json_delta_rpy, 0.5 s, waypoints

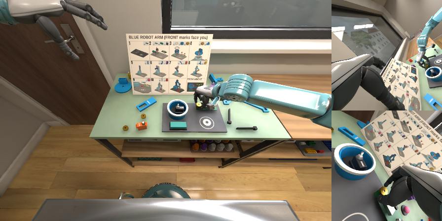R 535 -165 844, 4 1 -100, 91 41 4, 17, tips 16 24 125, 16 69 125, 6 44 74. L 530 229 1132, 25 -44 -86, -43 75 -50, 96, tips 15 17 121, 21 -110 122, 4 -111 123. Base. Camera 175 1 1274, 59 0 -80, 1 -100 0

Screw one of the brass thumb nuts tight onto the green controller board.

{"right": {"position": {"x": -1.0, "y": -0.7, "z": -0.9}, "rotation": {"roll": 0.0, "pitch": 0.1, "yaw": -9.9}, "thumb": {"thumb_x": -0.3, "thumb_y": 0.2, "thumb_z": 0.0}, "index": {"index_x": -0.8, "index_y": -0.5, "index_z": -0.1}, "middle": {"middle_x": -0.8, "middle_y": 0.0, "middle_z": -0.2}}, "left": {"position": {"x": -0.1, "y": -0.1, "z": 0.1}, "grip": 0.99, "thumb": {"thumb_x": 0.0, "thumb_y": 0.4, "thumb_z": -0.3}, "index": {"index_x": -0.1, "index_y": 0.1, "index_z": -0.6}, "middle": {"middle_x": 0.0, "middle_y": 0.0, "middle_z": -0.1}}}
